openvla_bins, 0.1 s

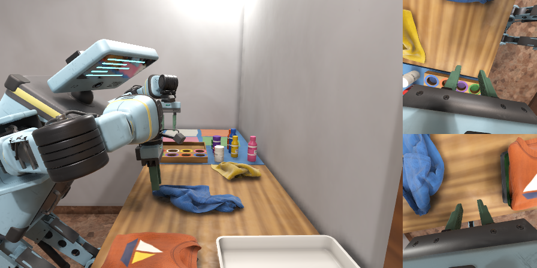R -131 143 786, 8 97 22, 3 22 -98, 34. L -151 -25 1235, -1 100 9, -100 0 -5, 40. Base. Camera 455, 2 -98 -22

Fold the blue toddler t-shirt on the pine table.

128 128 128 128 128 128 79 128 128 128 128 128 128 93 128 120 128
